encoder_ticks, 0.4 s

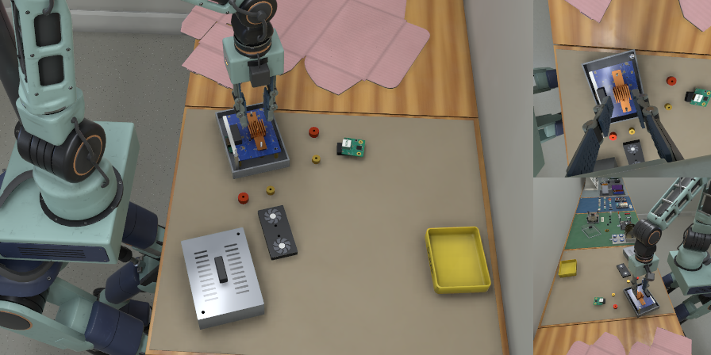R joints -64 5 -35 125 3 51 -82, 335 177 94, 0 0 -100, 95 32 0, 36. Torso joints 238. Base. Camera 417 -712 1176, -4 56 -82, 100 6 -1
1319,2100,1646,3474,2086,2626,1117,36,238,0,0,2048

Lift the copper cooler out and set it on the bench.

1326,2120,1650,3487,2102,2596,1107,36,238,0,0,2048
